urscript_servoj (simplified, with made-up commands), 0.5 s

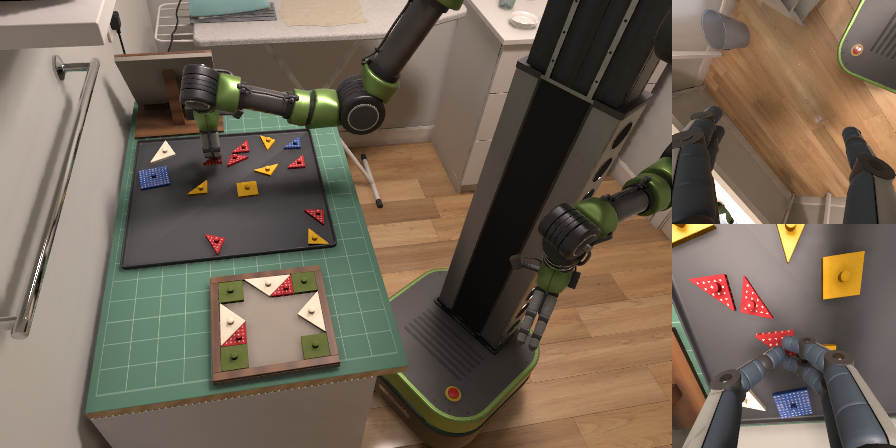R joints 33 20 86 -40 -99 -103, 468 -555 71, 0 0 -100, 48 88 0, 0, tips 0 -7 145, 12 6 147, -12 3 146. L joints -10 -43 135 0 -109 28, 213 239 21, 36 24 -90, -89 -20 -41, 126, tips 0 75 145, 12 -74 147, -12 -74 147. Torso joints 658. Base. Camera 895 369 870, -47 -50 -73, -76 64 5
right: servoj([0.5739, 0.3436, 1.4990, -0.7048, -1.7354, -1.8008])
right: rq_move(255)
right: set_thumb([0.000, -0.007, 0.145])
right: set_index([0.012, 0.006, 0.147])
right: set_middle([-0.012, 0.003, 0.146])
left: servoj([-0.1829, -0.7507, 2.3479, -0.0009, -1.8967, 0.4905])
left: rq_move(0)
left: set_thumb([0.000, 0.075, 0.145])
left: set_index([0.012, -0.074, 0.147])
left: set_middle([-0.012, -0.074, 0.147])
set_torso([0.658])
set_base([0.000, 0.000, 0.0000])

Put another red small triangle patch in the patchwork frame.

right: servoj([0.5511, 0.3401, 1.5373, -0.7075, -1.7563, -1.8341])
right: rq_move(254)
right: set_thumb([0.000, -0.004, 0.143])
right: set_index([0.012, 0.002, 0.145])
right: set_middle([-0.012, 0.001, 0.145])
left: servoj([-0.1819, -0.7508, 2.3478, -0.0010, -1.8966, 0.4894])
